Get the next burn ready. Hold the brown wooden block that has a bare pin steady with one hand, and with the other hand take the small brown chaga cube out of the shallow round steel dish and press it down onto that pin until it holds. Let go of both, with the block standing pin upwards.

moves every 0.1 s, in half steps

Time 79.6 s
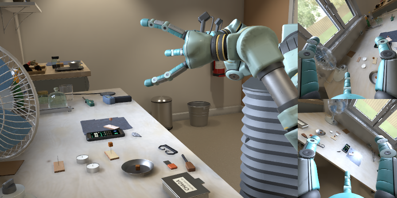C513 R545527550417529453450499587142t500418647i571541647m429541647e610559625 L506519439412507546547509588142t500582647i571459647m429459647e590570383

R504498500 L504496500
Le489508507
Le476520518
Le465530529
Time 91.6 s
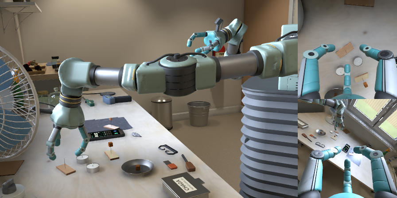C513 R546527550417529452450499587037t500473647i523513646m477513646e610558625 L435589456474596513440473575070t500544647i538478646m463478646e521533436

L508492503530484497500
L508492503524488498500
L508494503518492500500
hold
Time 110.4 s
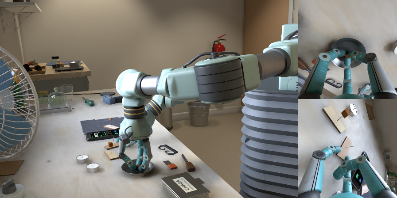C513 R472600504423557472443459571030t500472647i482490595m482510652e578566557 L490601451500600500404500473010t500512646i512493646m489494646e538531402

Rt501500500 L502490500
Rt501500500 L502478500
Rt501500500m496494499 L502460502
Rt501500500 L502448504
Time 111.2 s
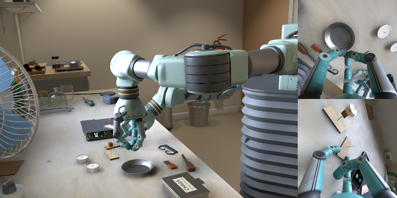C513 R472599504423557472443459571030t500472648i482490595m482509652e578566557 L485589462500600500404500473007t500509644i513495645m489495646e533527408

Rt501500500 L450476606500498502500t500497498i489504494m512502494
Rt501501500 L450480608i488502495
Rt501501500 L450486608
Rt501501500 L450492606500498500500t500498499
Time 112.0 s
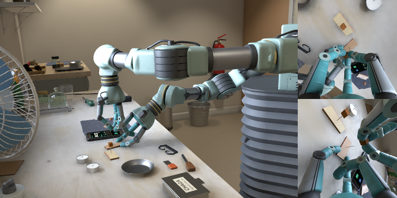C513 R472600504423557472443459571030t500472648i482490595m482509652e578566557 L468587498501600500404501471007t500509644i512495646m489495646e518526447

Rt501501500 L489500527
Rt501501500 L497498512t500499500m512501495
Rt501501500
Rt501501500
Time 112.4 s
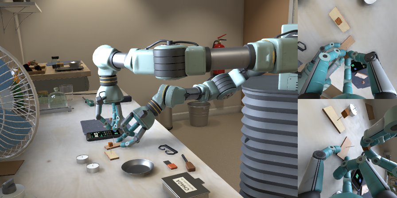C513 R472600504423557472443459571030t500472648i482490595m482509652e578566557 L466587500500600500404500471007t500509645i512494646m489495646e517526452

Rt501501500 Lm513502494
hold
hold
Li488501495
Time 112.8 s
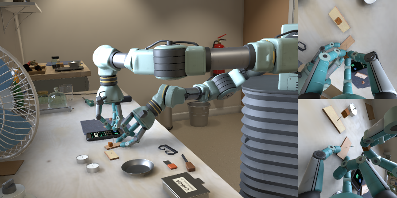C513 R472600504423557472443459571030t500472648i482490595m482509652e578566557 L466587501500600500404500471007t500509645i512494646m489495646e517526452

Lt500500499
Lt501500500
Li487501494
L502506496
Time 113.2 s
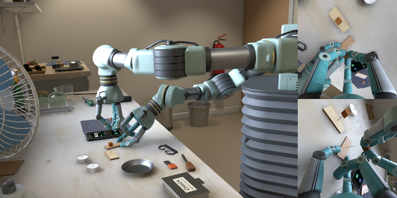C513 R472600504423557472443459571030t500472648i482490595m482509652e578566557 L466587500500600500404500471008t500510645i512494646m489495646e517526452

L501518492t500496498i490505495m510505495
L501526490500498502500
L503524494
L502516498i490503495m511503495
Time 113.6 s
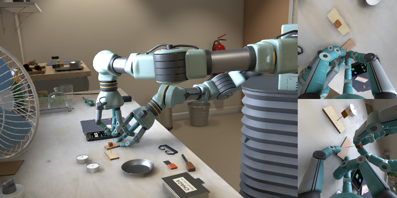C513 R472600504423557472443459571030t500472648i482490595m482509652e578566557 L466592499499600500405499470007t500509644i512495646m489496646e518528451

L502508500
hold
L502500500
L502500500
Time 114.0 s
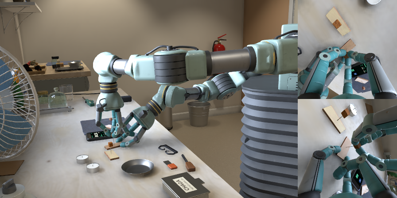C513 R472600504423557472443459571030t500472648i482490595m482509652e578566557 L466593499499600500405499470007t500509644i512495645m489496646e518529451

L504500500
Li489502495
hold
L504500500m511502494
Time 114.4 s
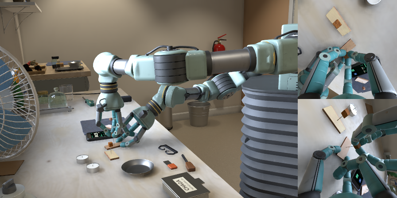C513 R472600504423557472443459571030t500472648i482490595m482509652e578566557 L466593499499600500405499470007t500509644i512495645m489496646e518529451

hold
L504500498
Lm511502495
L502500498
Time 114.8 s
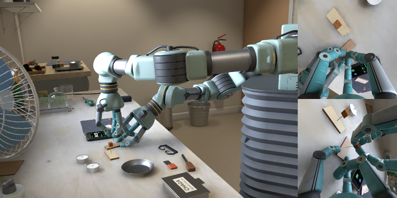C513 R472600504423557472443459571030t500472648i482490595m482509652e578566557 L466593499499600500405499470007t500509644i512495645m489496645e518529450

hold
L502500500
L502500502
hold
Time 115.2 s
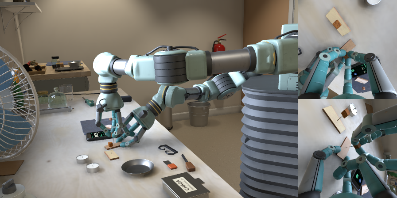C513 R472600504423557472443459571030t500472648i482490595m482509652e578566557 L466593499499600500405499470007t500509644i512495645m489496645e518529451

L504500504
Li489502495
L506500503
Lm511502495
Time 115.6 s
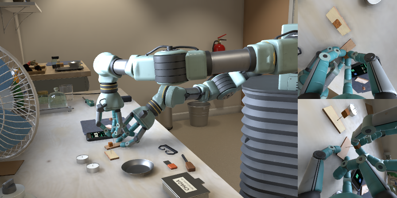C513 R472600504423557472443459571030t500472648i482490595m482509652e578566557 L466593499499600500405499470007t500509644i512494645m489496645e518529451

L504502498
hold
hold
L502498500i488502495m511501495
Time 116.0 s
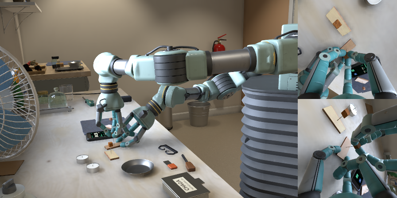C513 R472600504423557472443459571030t500472648i482490595m482509652e578566557 L466593499499600500405499470007t500509644i512494645m489496645e518529450

L504496500
Lt500498499
Lm512502495
Li488503494
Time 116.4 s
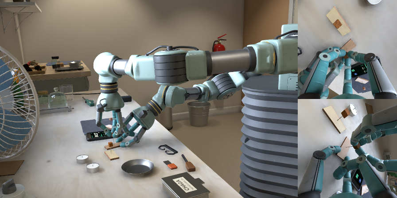C513 R472600504423557472443459571029t500472648i482490595m482509652e578566557 L466593499499600500405499470007t500509644i512494646m489495646e518529450

L504498500
hold
hold
L502498502
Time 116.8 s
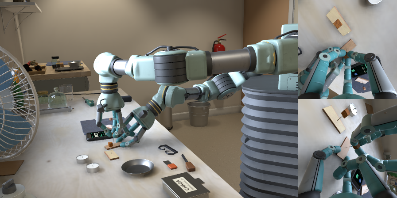C513 R472600504423557472443459571029t500472648i482490595m482509652e578566557 L466593499499600500405499470007t500509644i512494646m488495646e518529450

hold
hold
L502498498
hold
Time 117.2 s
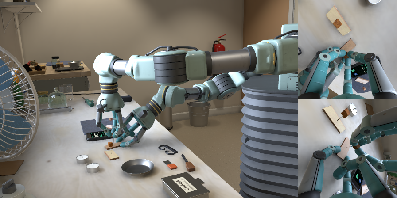C513 R472600504423557472443459571029t500472648i482490595m482509652e578566557 L466593499499600500405499470007t500509644i512494646m488495646e518530450

hold
L504498500
Li487502494
Lt500499499
